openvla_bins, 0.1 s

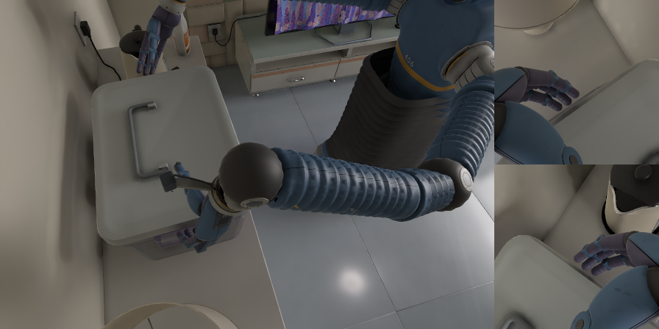R -257 -254 814, -25 97 0, -44 -11 89, 116, tips 15 -27 139, 23 111 142, 6 111 142, -11 112 138. L -126 72 613, -57 -19 80, -3 -97 -25, 116, tips 15 27 139, 23 -111 142, 6 -111 142, -10 -111 138. Camera 1660, 2 -54 -84

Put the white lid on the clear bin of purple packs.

128 130 127 128 128 128 255 128 128 128 128 128 128 128 128 128 128 128 128 128 126 130 128 128 128 255 128 128 128 128 128 128 128 128 128 128 128 128
